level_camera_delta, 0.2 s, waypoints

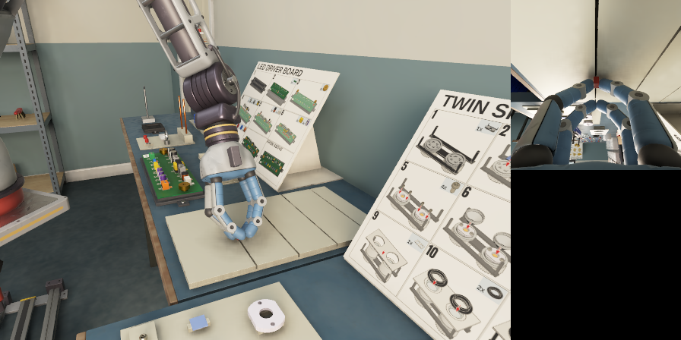R -25 303 489, 21 87 -45, 91 0 42, 5, tips 18 -9 147, 18 11 147, -18 7 147, -18 -6 147. Base. Camera 339, 0 37 93, 100 0 0

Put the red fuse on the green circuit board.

R500501500500500500495t500515493i500478489m500481490r500519489
